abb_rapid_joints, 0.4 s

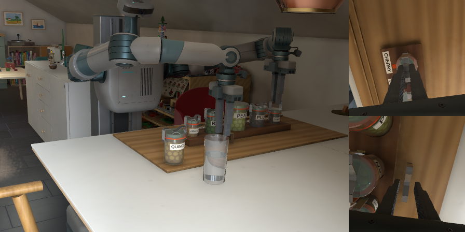R joints 105 1 -99 72 -73 86 -22, 642 88 811, 0 0 -100, 100 1 0, 34. L joints 116 63 -99 102 104 -101 -50, 551 427 876, 0 0 -100, 100 2 0, 13. Torso joints 461. Base. Camera 1633 -708 1171, -83 50 -24, 51 86 3
T_ROB_R: MoveAbsJ [105.1,1.2,-99.3,71.7,-73.2,86.4,-21.7], vmax, fine, tool0;
T_ROB_R: g_MoveTo 34.4;
T_ROB_L: MoveAbsJ [115.6,63.4,-99.4,102.1,103.9,-100.7,-50.0], vmax, fine, tool0;
T_ROB_L: g_MoveTo 13.1;
Set_torso [461.4];
Set_base [0.0,0.0,0.0];

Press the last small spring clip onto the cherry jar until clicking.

T_ROB_R: MoveAbsJ [104.4,1.2,-99.8,72.2,-73.8,85.5,-21.4], vmax, fine, tool0;
T_ROB_L: MoveAbsJ [112.9,64.4,-99.9,103.7,102.0,-98.0,-49.8], vmax, fine, tool0;
T_ROB_L: g_MoveTo 0.1;
Set_base [0.1,0.0,0.0];
